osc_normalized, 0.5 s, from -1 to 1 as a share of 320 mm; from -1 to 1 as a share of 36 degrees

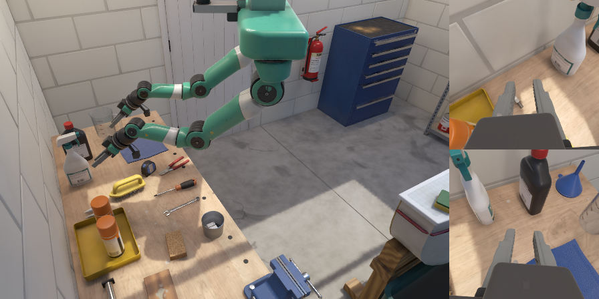R 646 -138 242, 71 0 -71, 0 -100 0, 24. L 635 135 241, 75 0 -67, 0 -100 0, 24. Base. Camera 133 1071 1038, 0 -79 -62, -100 0 0

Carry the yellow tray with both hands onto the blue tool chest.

[0.000, 0.000, 0.000, 0.000, 0.000, 0.000, 0.39, 0.000, 0.000, 0.000, 0.000, 0.000, 0.000, 0.41, 0.008, 0.044, 0.460]
